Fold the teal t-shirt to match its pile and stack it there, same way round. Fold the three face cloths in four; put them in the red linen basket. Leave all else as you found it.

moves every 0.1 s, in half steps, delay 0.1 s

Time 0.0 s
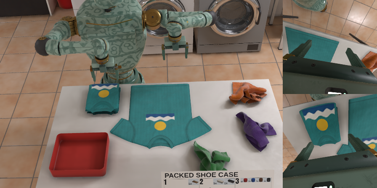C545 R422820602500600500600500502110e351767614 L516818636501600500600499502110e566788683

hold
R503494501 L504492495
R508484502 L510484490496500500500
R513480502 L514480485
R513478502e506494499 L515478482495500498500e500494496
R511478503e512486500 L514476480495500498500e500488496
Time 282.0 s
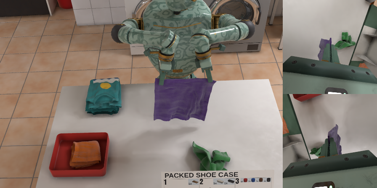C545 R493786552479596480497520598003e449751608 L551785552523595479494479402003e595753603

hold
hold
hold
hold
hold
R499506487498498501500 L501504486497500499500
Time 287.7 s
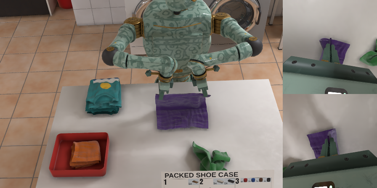C545 R492836576480598496500504600003e434780601 L550832573523597496498496400003e606776598

R497516474511502499500 L498518469508498502500
R497518474511502499500 L498518469508498502500
R499518473508502498500 L500518468510498501500
R499516473508502498500 L501520469510498501500
R497516474511502499500 L499520470508498502500
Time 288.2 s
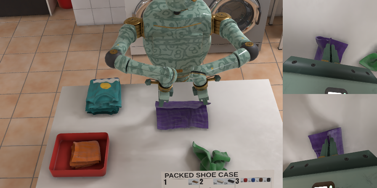C545 R491840568481598506502494600003e438783600 L550837564522597506500506400003e601782596

R498520476511500499500 L499522470508498502500
R499526478508500498500 L500526472508498502500
R499528478506502499500 L500530475507498501500
R499526478506502499500 L500530475505498502500
R499526478506500499500 L500530475505498502500
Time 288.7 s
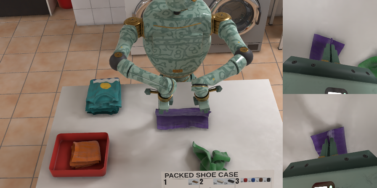C545 R491847561483598515503486599003e443786598 L549844557520597514501514401003e595788594

R499526478508500498500 L500530475505498502500
R499526478508502498500 L501530474507498501500
R498526476506502499500 L500530472508500502500
R499526478506500499500 L499530473506500503500
R498524480505500497500 L501528477505498502500
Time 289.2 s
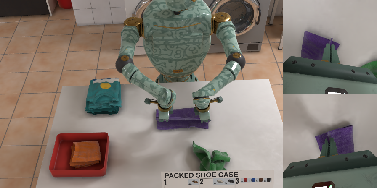C545 R491854555485597521504479598003e451791597 L549852549518596521502521402003e586795593

R498514488503500498500 L501516486
hold
hold
hold
R499500498500500500510 L502500499500500500510
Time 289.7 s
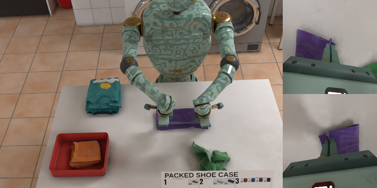C545 R491857552486596524504476597003e455793596 L549856546517596523503523403003e580797593

R500498496500500500515 L502498496500500500515
R501496493 L501496493
R502496492500500500510 L498496492500500500510
R500498491 L498496492
R500494491 L500494491
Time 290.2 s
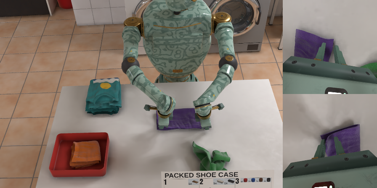C545 R490857550486596524504476597028e458793596 L549856544517596524503524403028e578797593

R501480490 L500484491
R501466490 L501472490
R501458490 L500466491
R501460493500498500503 L501466493500500500503
R497472499498488497500 L509470500497500502500
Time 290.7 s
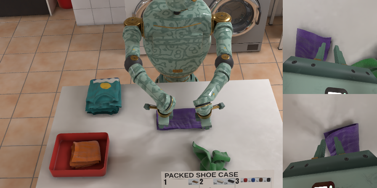C545 R490851547486596524504476597028e461790596 L549851542517596524503524403028e572795593

R493482508495476491500 L517476509494500506500
R493486513496470489500 L521480513493500508500
R494486515496470489503 L520480512493500508500
R494488515496470489500 L520478512495500507500
R494488515496470489500 L520478512495500507503
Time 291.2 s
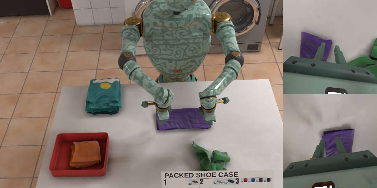C545 R489846549489598519482480596034e452786597 L553844543512598519502519402031e587792593

R494488515496470489500 L519480512493502508500
R496488514494470490500 L520480512493502508500
R496488514494470490500 L519478510495500507500
R493488513496470489504 L519478510495500507500
R493488513496468489500 L519480510493500508500
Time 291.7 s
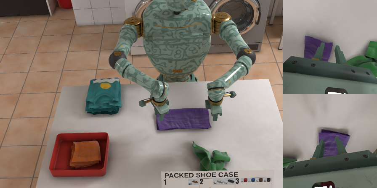C545 R488843552495599512453487588034e441784599 L559839545505599513500513401034e601790595

R496488514497468490503 L520480512492500507500
R498494513495470491500 L521480513496500505500
R498500513495470491500 L522482511498500504500
R500502512494468494500 L522484511498500504500
R501502511494468494500 L522484511498500504500
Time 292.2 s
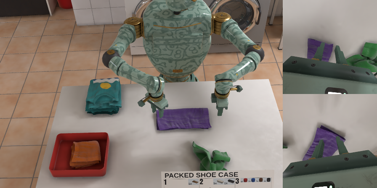C545 R487841556501600507429496570039e433784601 L564834548499600507499507400034e611788599

R500502512494468494503 L523482512498500504500
R500502512494468494500 L523482512498500504500
R500502512494468494500 L522482511498500504500
R502502512494468494500 L522482511497500502500
R501502513494468494500 L523482512497500502500
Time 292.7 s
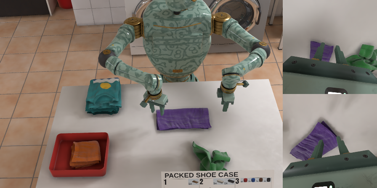C545 R487842558505600502411504545042e428785603 L570829551495600504499504400034e619787602

R500502512496468493500 L523482512498500504503
R500502512496468493500 L522484511498500504500
R501502511494468494503 L522484511498500504500
R502502512494468494500 L523484512498500504500
R501502513494470494500 L522484511497500502500
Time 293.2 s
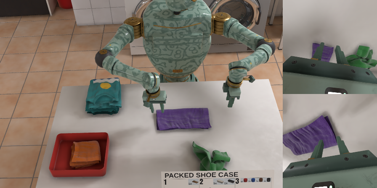C545 R488843561511599500402511515043e424786605 L577825553492600501499501400037e626786607

R500500509498482497500 L513490507
hold
R500500500500500500500 L501498502
hold
R498498501
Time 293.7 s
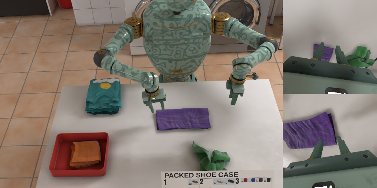C545 R488844563514599500401514501045e422786606 L580823555491600500499500400037e629785609

hold
hold
hold
R500516500
R500532500499500498500
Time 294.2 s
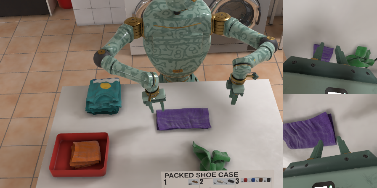C545 R488845563514599500401514501045e422787606 L580823555491600500499500400037e629785609

R497538499
R497536499501500497500
R497536499500500496500
R497538499
R499536498499500498500
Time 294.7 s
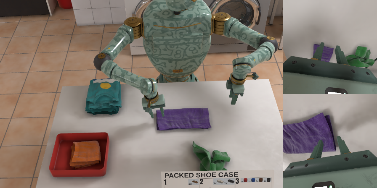C545 R487856562516599500401516501045e421793607 L580823555491600500499500400037e629785609

R500532500499500498494
R503520501
R503508501500500500490
R505500502
R505500502500500500496
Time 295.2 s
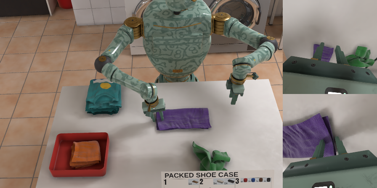C545 R488860562517599500401517501035e422796607 L580823555491600500499500400037e629785609

R504500500
R503500501500500500493
R505500502
R505502502500500500496
R505502502
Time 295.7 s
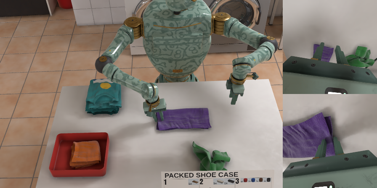C545 R489860562517599500401517501021e422796606 L580823555491600500499500400037e629785609

R505502502500500500494
R505500502
R505500502500500500497
R505500502
R505500502500500500496
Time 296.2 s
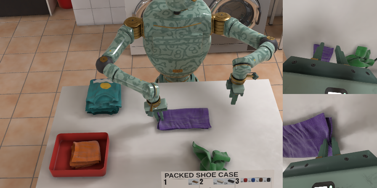C545 R490860562517598500402517501013e423796606 L580823555491600500499500400037e629785609

R505500502
R505500502500500500497
hold
R503500501
R503500501
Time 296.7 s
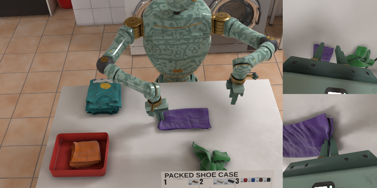C545 R491860562517598500402517501006e424797605 L580823555491600500499500400037e629785609

hold
R501500502500500500490
hold
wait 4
R510480501499500503500
R522460502
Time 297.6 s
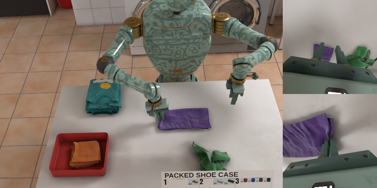C545 R492860562517598500402517501005e424797605 L580823555491600500499500400037e629785609

R526450501500500504500
R524452502500500504500
R526456501500500504500
R528464500501500506500
R531468501499500507500
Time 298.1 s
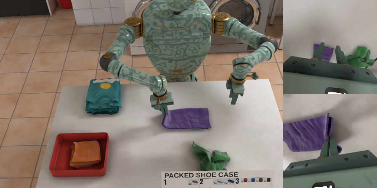C545 R498849562513599500401513501005e430789602 L580823555492600500499500400037e629785609

R531468501498500505500
R531466501498500505500
R531468501501500506500
R533474502499500507500
R536482503499500507500
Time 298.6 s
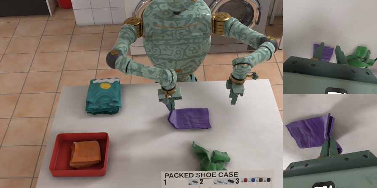C545 R506840562507600500400507501005e440783599 L580823555492600500499500400037e629785609

R535484501498500505500
R535484501500500504500
R538484502501500506500
R536486503499500507500
R522492502
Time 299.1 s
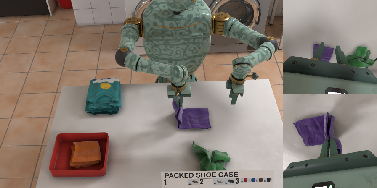C545 R516836562502600500400502501005e452778597 L580823555492600500499500400037e629785609

R505496502
R498498501
hold
hold
hold
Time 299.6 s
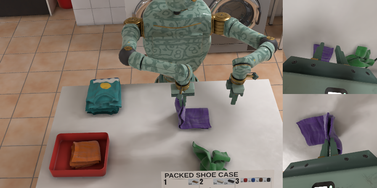C545 R519834562500600499400500501005e456777597 L580823555491600500499500400037e629785609

hold
hold
hold
hold
hold
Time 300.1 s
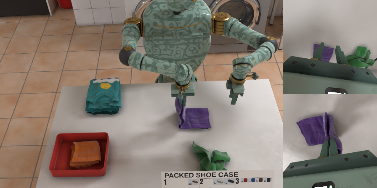C545 R519834562500600499400500501005e456777597 L580823555491600500499500400037e629785609

hold
hold
hold
hold
hold
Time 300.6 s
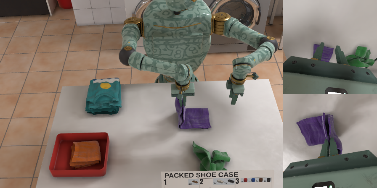C545 R519835562500600499400500501005e456777597 L580823555491600500499500400037e629785609

hold
hold
hold
hold
hold
